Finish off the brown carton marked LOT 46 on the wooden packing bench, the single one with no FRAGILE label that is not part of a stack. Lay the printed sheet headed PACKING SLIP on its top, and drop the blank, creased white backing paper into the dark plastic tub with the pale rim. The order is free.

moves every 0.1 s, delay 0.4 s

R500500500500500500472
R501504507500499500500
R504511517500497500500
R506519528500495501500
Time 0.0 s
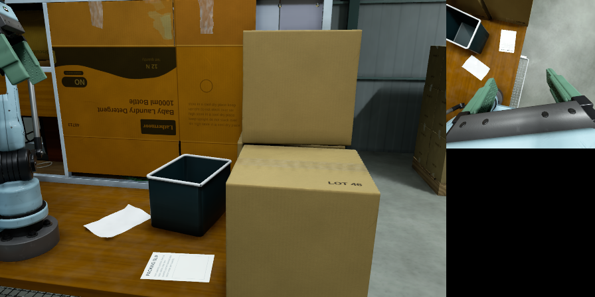C516 R416518410543590499520490403094

R508525537501493501500
R509528543501492501500
R509529545501492502500
R509529546501492502500
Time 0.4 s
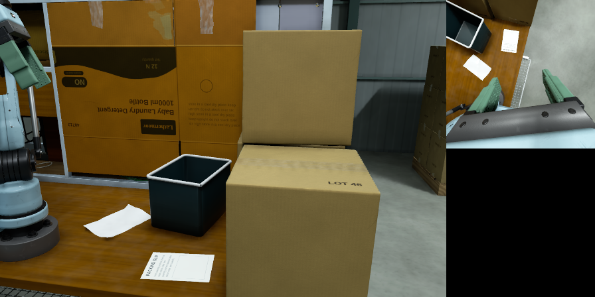C516 R417521415542591500523490403073

R509530545501492501500
R510531545501492501500
R510530545501492501500
R509531544502492501500
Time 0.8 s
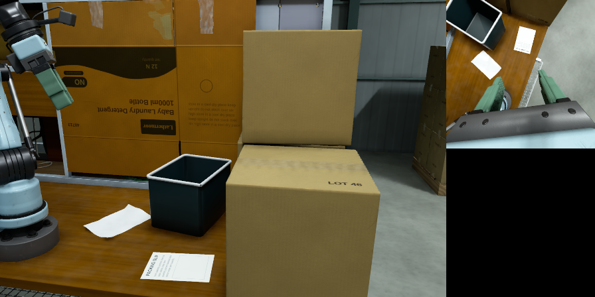C516 R421534434540592506534491406066

R508533543502492501500
R508535542501492501500
R508537540501492501500
R508539538501492501500
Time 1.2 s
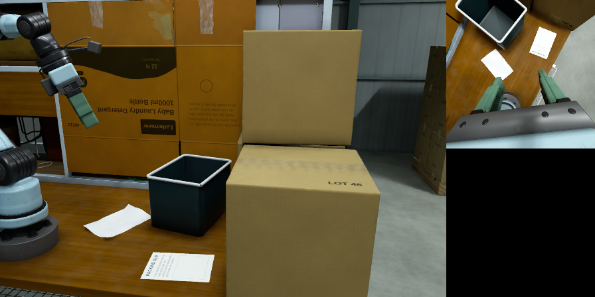C516 R425547454537592511545493411066

R508541535501492502500
R507542532501492502500
R506544530502492501500
R506547528502492501500
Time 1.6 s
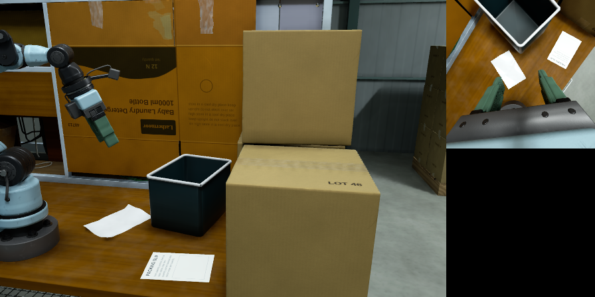C516 R428563471534593517556495417066

R505549524501492501500
R504546519501492501500
R503543515501493501500
R502540512501494501500
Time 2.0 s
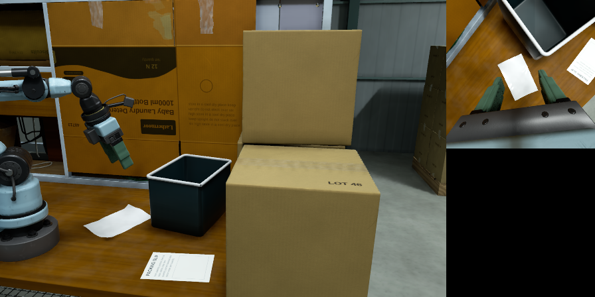C516 R431583485530593522565497424066

R501533508500495501500
R500525505500496501500
R499513502
hold
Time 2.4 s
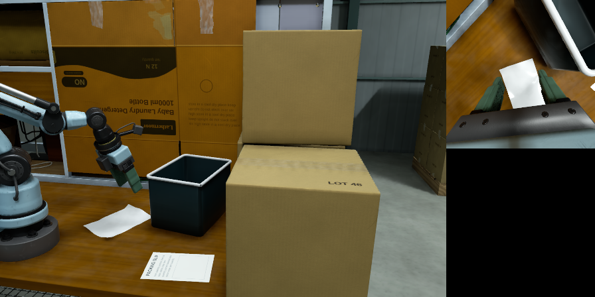C516 R433603493526593526573499432066

hold
hold
R501511500
R501521500
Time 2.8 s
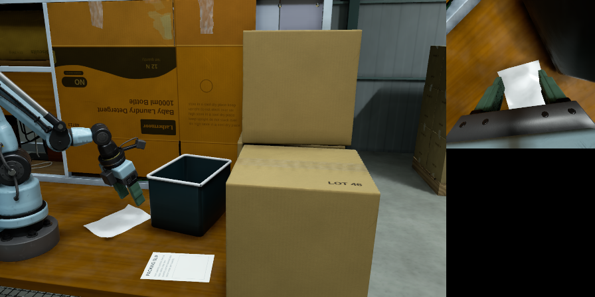C516 R433611495523593527576500435066

R500523500
R499521499
R499516500
R500510500
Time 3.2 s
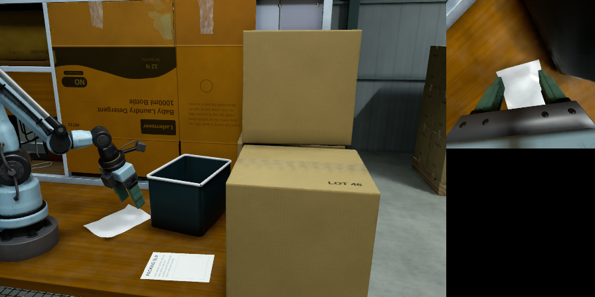C516 R433615495523593527576500435066

R500505500
hold
hold
hold
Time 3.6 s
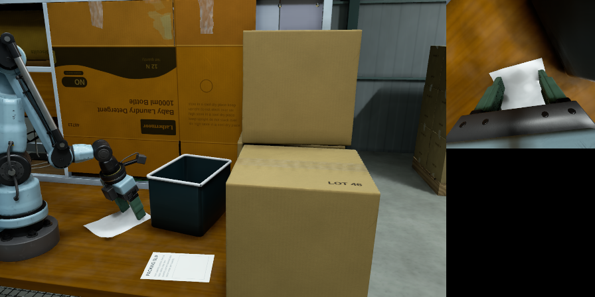C516 R433623495524593528576500435066

hold
hold
hold
R501501500500500500490
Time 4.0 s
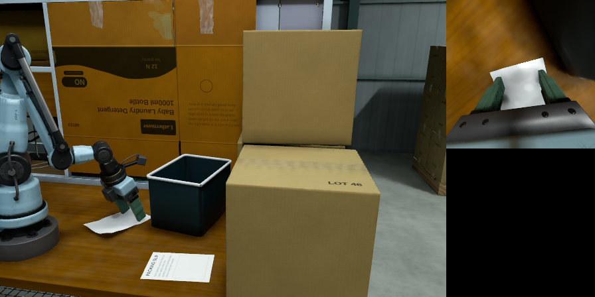C516 R432623495523593527576500435066

R501501500500500500490
R500501500500500500490
hold
R501501501500500500490
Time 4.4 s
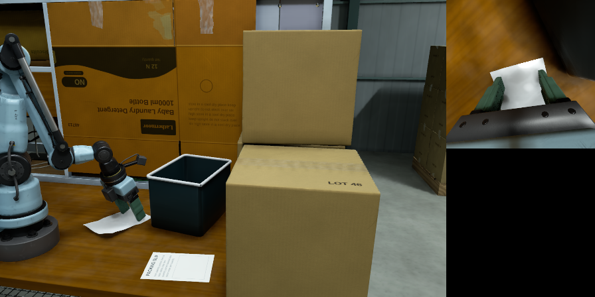C516 R432623495523593527576500435066

R501501501500500500460
R500501500500500500490
R500501500500500500490
R500501500500500500490
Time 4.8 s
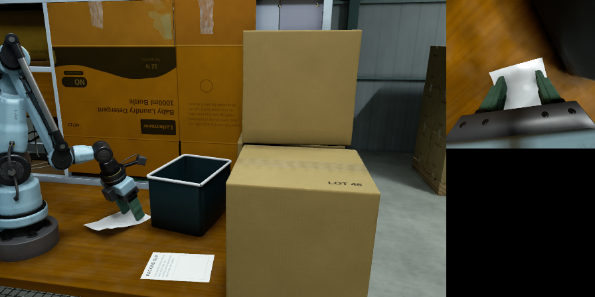C516 R433623495523593527576500435050

R500501500500500500492
R500501500500500500490
R500501500500500500490
R500501500500500500490
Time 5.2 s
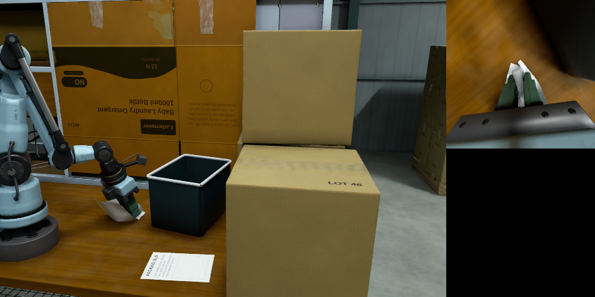C516 R433623495523593527576500435016

R500501500500500500492
R500501500500500500493
R500501500500500500490
R500501500500500500490
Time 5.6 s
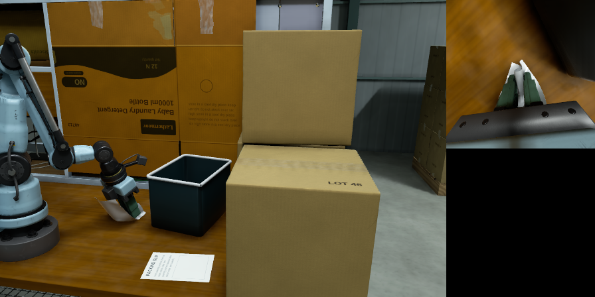C516 R433623495523593527576500435010

R500501500500500500495
hold
hold
hold
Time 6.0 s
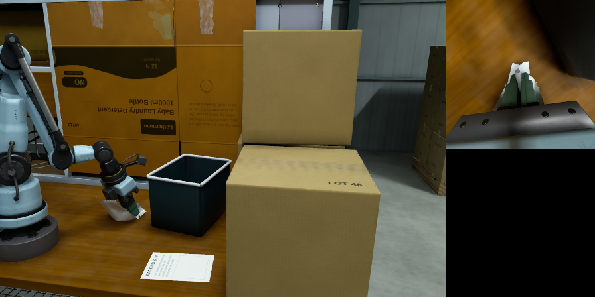C516 R433623495523593527576500435008

hold
hold
hold
hold
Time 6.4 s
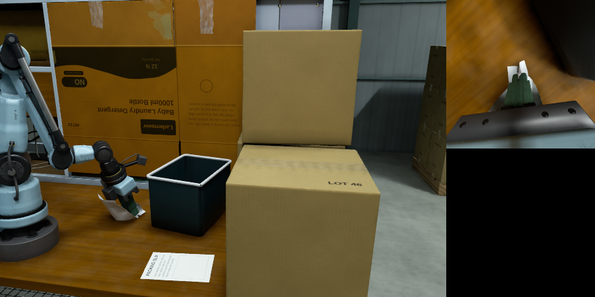C516 R433623495523593527576500435002

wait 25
R500498500
R500491500
R501483500
R500476500
R500474500
R500478500
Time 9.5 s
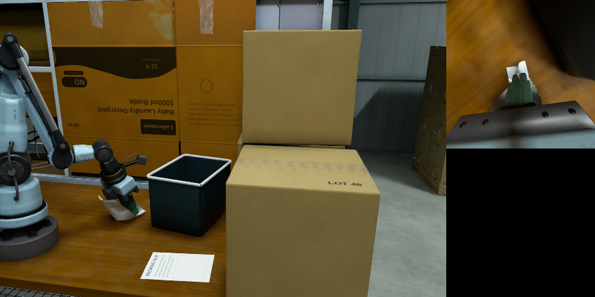C516 R433622495523593527576500435002

R500485500
R500493500
hold
hold
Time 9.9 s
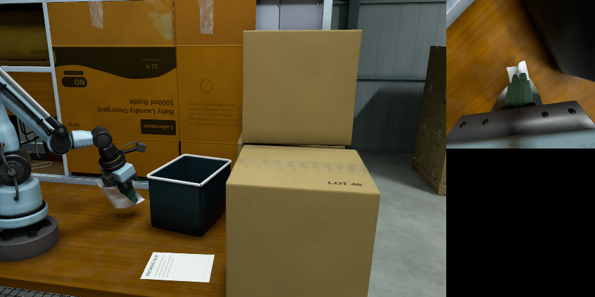C516 R433612495523594527576500435002

R501488501501500499500
R501476501
R500465500502500499500
R500457500502501498500
